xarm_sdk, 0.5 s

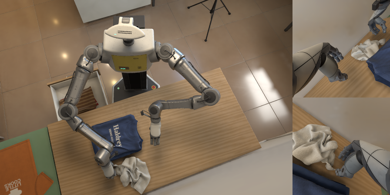R 772 -146 898, -17 -4 -98, 96 23 -18, 38, tips 14 23 134, 25 77 136, 6 78 135, -11 78 132. L 587 139 1001, 26 0 -97, -97 0 -26, 53, tips 13 -16 134, 25 -86 135, 6 -85 136, -11 -86 131. Base. Camera 804 83 2459, -33 1 -94, 3 100 0
right.set_servo_cartesian([771.9, -145.6, 898.0, -169.9, 0.1, 103.7])
right.set_gripper_position(312)
right.move_thumb(14.1, 23.5, 134.2)
right.move_index(24.8, 76.9, 135.8)
right.move_middle(6.4, 78.5, 135.4)
right.move_ring(-11.4, 77.7, 131.5)
left.set_servo_cartesian([587.2, 138.8, 1001.1, -164.9, -0.1, -90.1])
left.set_gripper_position(436)
left.move_thumb(12.9, -16.1, 134.4)
left.move_index(24.9, -85.5, 135.4)
left.move_middle(6.4, -85.5, 135.5)
left.move_ring(-11.1, -85.8, 131.5)
base.move(0.0, 0.0, 0.0)

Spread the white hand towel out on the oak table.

right.set_servo_cartesian([768.5, -146.2, 857.7, -166.4, -0.1, 104.6])
right.set_gripper_position(263)
right.move_thumb(14.6, 25.5, 133.8)
right.move_index(24.7, 75.2, 135.4)
right.move_middle(6.4, 75.4, 135.1)
right.move_ring(-11.4, 76.2, 131.5)
left.set_servo_cartesian([587.3, 138.7, 1001.1, -164.9, -0.2, -90.1])
left.set_gripper_position(437)
left.move_thumb(13.0, -15.9, 134.4)
left.move_index(24.9, -85.7, 135.5)
left.move_ring(-11.1, -86.0, 131.5)
base.move(0.2, 0.2, 0.0)
